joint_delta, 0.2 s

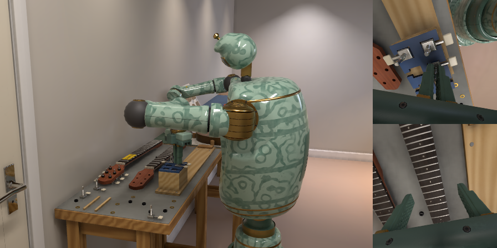R joints 115 71 -119 90 -112 94 -100, 470 -474 102, -1 0 -100, -100 3 1, 76. L joints 100 10 -96 117 121 -101 14, 329 -14 116, 1 0 -100, -83 55 0, 6. Torso joints 324. Base. Camera -90 1447 606, 25 -94 -22, -97 -26 1

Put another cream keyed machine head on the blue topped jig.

L498500499499497501499494 B500500500
